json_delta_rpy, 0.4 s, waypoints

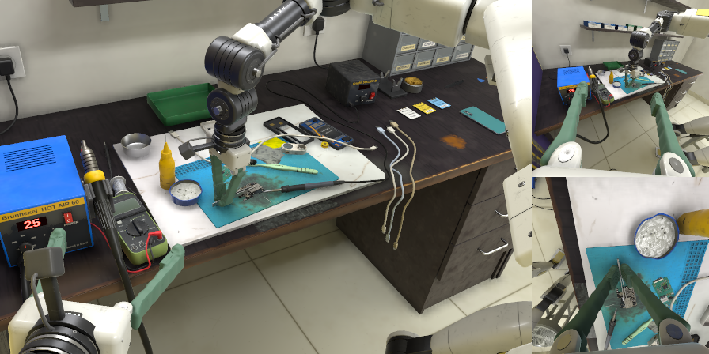R 600 -165 790, 5 -3 -100, 82 -57 6, 2. L 578 296 1071, 21 -95 -21, -98 -21 -5, 124. Camera 330 668 1517, 17 -78 -60, -96 -27 8

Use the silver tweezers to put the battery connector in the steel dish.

{"right": {"position": {"x": 0.6, "y": 0.3, "z": 18.1}, "rotation": {"roll": 5.9, "pitch": 0.3, "yaw": 0.0}, "grip": 0.00}, "left": {"position": {"x": -0.1, "y": -0.1, "z": 0.1}}}
